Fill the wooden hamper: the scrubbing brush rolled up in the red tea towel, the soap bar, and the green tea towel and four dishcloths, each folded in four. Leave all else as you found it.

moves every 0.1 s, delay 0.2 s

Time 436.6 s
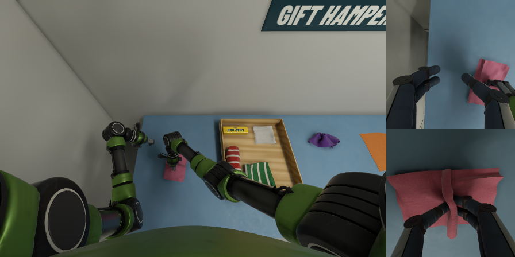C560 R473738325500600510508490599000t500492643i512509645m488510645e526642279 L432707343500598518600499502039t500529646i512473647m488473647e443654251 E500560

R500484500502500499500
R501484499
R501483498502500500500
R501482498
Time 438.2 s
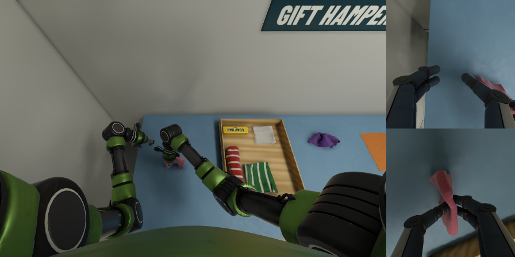C560 R473712325502598518524482595000t500492643i512509645m488510645e535649268 L432707343500598518600499502039t500529646i512473647m488473647e443654251 E500560

hold
hold
hold
hold
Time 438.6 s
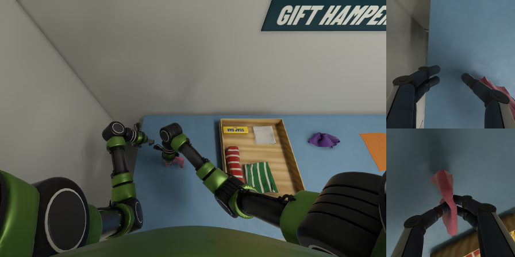C560 R473709325503598520528480594000t500492643i512509645m488510645e535649267 L432707343500598518600499502039t500529646i512473647m488473647e443654251 E500560

hold
hold
hold
hold
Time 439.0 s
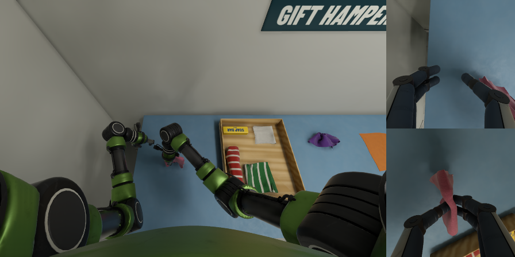C560 R474709325503598520528480594000t500492643i512509645m488510645e536649267 L432707343500598518600499502039t500529646i512473647m488473647e443654251 E500560

hold
R503495502499506501500
R505490504498511502500
R507487505497515502500
